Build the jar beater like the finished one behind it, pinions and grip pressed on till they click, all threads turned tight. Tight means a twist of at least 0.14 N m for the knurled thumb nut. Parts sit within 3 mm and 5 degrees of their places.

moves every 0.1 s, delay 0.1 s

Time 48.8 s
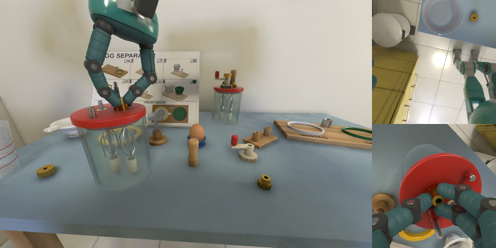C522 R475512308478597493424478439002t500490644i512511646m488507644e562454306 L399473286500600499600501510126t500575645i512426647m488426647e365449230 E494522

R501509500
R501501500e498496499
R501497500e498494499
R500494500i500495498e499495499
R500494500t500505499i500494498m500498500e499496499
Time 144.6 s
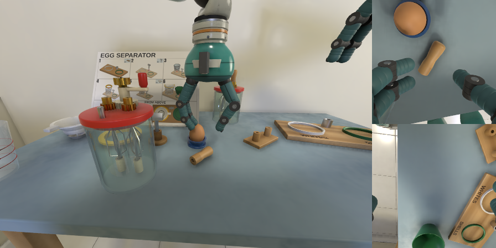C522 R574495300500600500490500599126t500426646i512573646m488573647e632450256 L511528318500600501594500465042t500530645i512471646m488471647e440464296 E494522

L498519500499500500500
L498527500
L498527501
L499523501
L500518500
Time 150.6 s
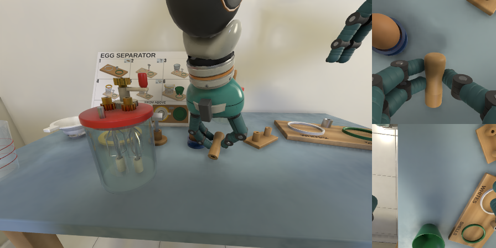C522 R574495300500600500490500599126t500426646i512573646m488573647e632449256 L517537315522589540589499454015t500516645i512483646m488485647e490418262 E494522

L500500499506501497500e499501502
L502500499505501497500
L501500499505502497500e498503504
L501500500506502497500e497502505
L501500500506501497500
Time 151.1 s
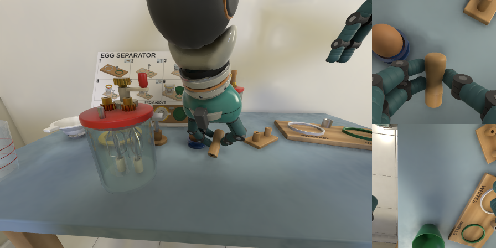C522 R574495300500600500490500599126t500426646i512573646m488573647e632449256 L517536316527582550588500452015t500517645i512484646m488486646e489419263 E494522

L503500500510502494500e494507511
L504501499518505489500e484519527
L505500500524506485500e477533539
L505500500526507484500e472548545
Re500500500 L506501500527507483500e470560544
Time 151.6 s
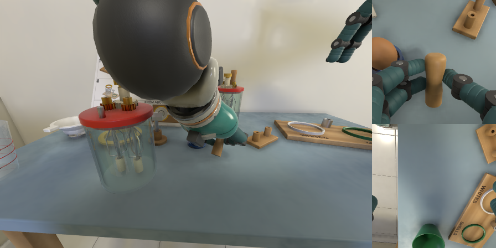C522 R574495300500600500490500599126t500426646i512573646m488573647e632449256 L519536316542561567584500446015t500517645i512484646m488486646e483427274 E494522

L506502501526506481500e468569539
L504503501521505483500e473563527
L502505500515504488500e477548517
L502506500508502494500e484532509
L501507500503501497500e489520505
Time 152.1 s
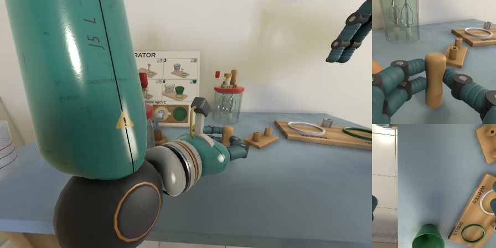C522 R574495300500600500490500599126t500426646i512573646m488573647e633449256 L522537317561517577578501438015t500517645i512484646m488486646e469458291 E494522

L501507500501501499500e493511503
hold
hold
hold
L500502500e496503501
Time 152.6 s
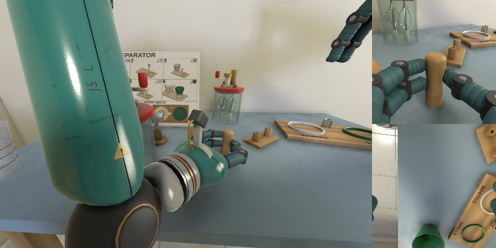C522 R574495300500600500490500599126t500426646i512573646m488573647e632449256 L523539317562513577578501437015t500517645i512484646m488486646e466464292 E494522

L499504500e493507502
L499505500e491508503
L500505499t500491497i500507498m500507498e491509502
Lt500497499i500502499m500502499e491506502
Lt500501500i500499500m500499500
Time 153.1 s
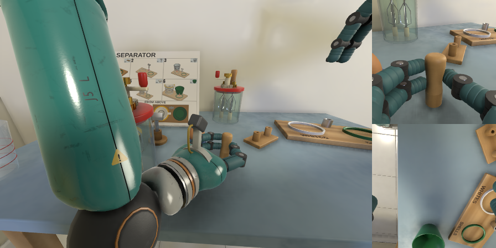C522 R574495300500600500490500599126t500426646i512573646m488573647e632449256 L522541317562513577578501437015t500517645i512484646m488486646e462467293 E494522

Lt500502500i500498500m500498500e495503501
Lt500503500i500497500m500497500
Lt500504500i500496500m500496500
L500501500t500510500i500490500m500488500
Lt500509500m500489500
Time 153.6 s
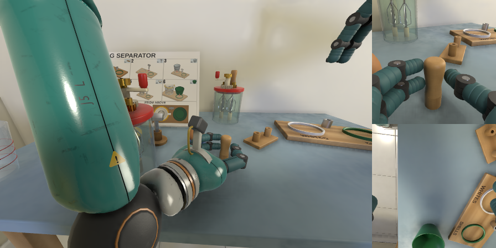C522 R574495300500600500490500599126t500426646i512573646m488573647e632449256 L522541317562513577578501437022t500521645i512480646m488482647e460468294 E494522

hold
Lt500503500
L500499500
L497492497
L495485495499499501500
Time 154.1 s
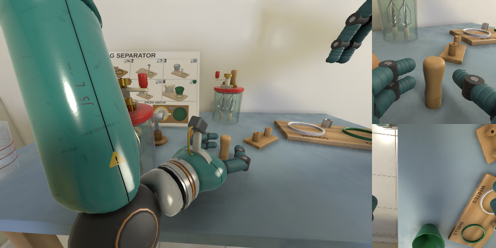C522 R574495300500600500490500599126t500426646i512573646m488573647e632449256 L522541317562513577578501437041t500530646i512471646m488471647e460468294 E494522

L496480495496500504500
L498478498492500507500
L500481501486500512500
L503485502480501517500
L503487502477501520500
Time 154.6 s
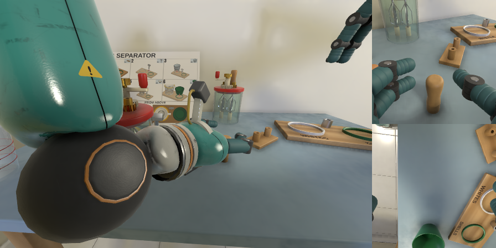C522 R574495300500600500490500599126t500426646i512573646m488573647e632449256 L521532315560529575578502437042t500530646i512471646m488471647e457450293 E494522

L502490502477501521500
L502492503477500521500
L503493503477500521500
L503495502479500519500
L503496501480500517500
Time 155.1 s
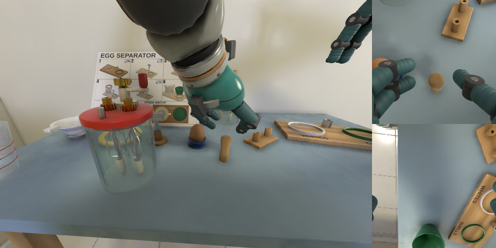C522 R574495300500600500490500599126t500426646i512573646m488573647e633449256 L522527316540575552576504435042t500530646i512471646m488471647e465418276 E494522

L504496501481501515500e563495453
L505495501483501514500e541506473
L502498501485500515500e518511495
L500500503485500515500e507516509
L501500503482500516500e506524517
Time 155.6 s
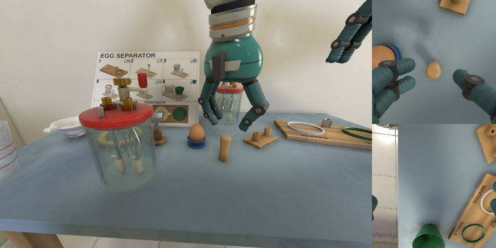C522 R574495300500600500490500599126t500426646i512573646m488573647e632449256 L524525316515596524574505433042t500530646i512471646m488471647e489414259 E494522

L502500502484500515500e505526519
L501499501491500509500
hold
hold
hold
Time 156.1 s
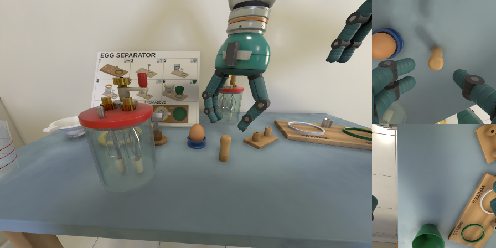C522 R574495300500600500490500599126t500426646i512573646m488573647e632449256 L523524317495600504573506432042t500530646i512471646m488471647e491423265 E494522

L501508498t500495500i500504500m500505500e498503504
L501517496501500500500e497506507
L501522497t500499500i500501500m500501500e497510510
L501522499t500496499i500503500m500503499e495511511
L500522499t500499500i500502500m500501500e496513512
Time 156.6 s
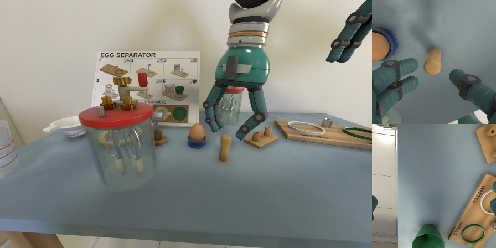C522 R574495300500600500490500599126t500426646i512573646m488573647e632449256 L524530316495600504573506432034t500526646i512474646m488475647e490426268 E494522

L500521499t500496499m500503499e496513511
L500516500t500493498i500505499m500506499e497511509
L500512500t500497500i500503500m500503500
L501506500t500497501i500504501m500503501
Lt500498502i500503501m500503501e497503504
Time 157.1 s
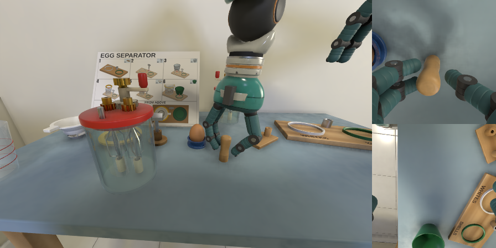C522 R574495300500600500490500599126t500426646i512573646m488573647e632449256 L524540316495600505573507432024t500520644i512479646m488480646e489432273 E494522

Lt500497500i500504500m500504500
Lt500495500i500505500m500505500
Lt500495500i500505500m500505500
Lt500495500i500505500m500505500
Lt500495500i500505500m500505500
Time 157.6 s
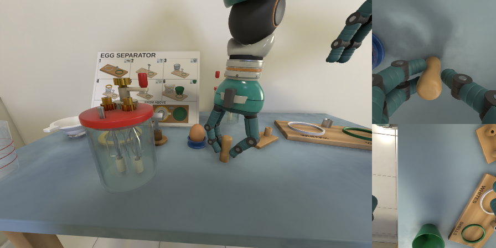C522 R574495300500600500490500599126t500426646i512573646m488573647e632449256 L524541315495600505573507432014t500516645i512484647m488485647e488433274 E494522

Lt500499500i500501500m500505500e497501503
L500499500t500499499i500502499m500501499
L500497500t500495498i500505498m500503499
L500490500t500490496i500507497m500505497e492495503
L500484500t500491497m500505498e486492505
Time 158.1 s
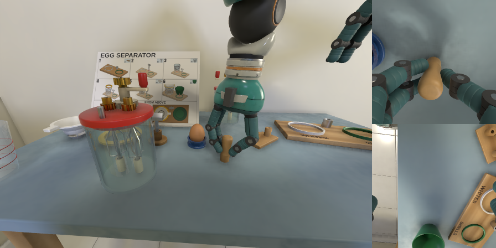C522 R574495300500600500490500599126t500426646i512573646m488573647e632449256 L524540315495600505573507432010t500514646i512486647m488488647e487432274 E494522

L500480500e485490504
L500480500i500507498e488490502
L500487500
hold
hold
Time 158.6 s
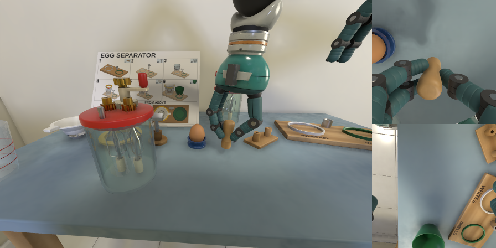C522 R574495300500600500490500599126t500426646i512573646m488573647e633449256 L524532315495600505573507432008t500513645i512486647m488489646e481428276 E494522

hold
L498487500500498499500e489493502
L494472498500495499500e478485503
L484461495500490500500e469476500
L474457490499484500500e462472497
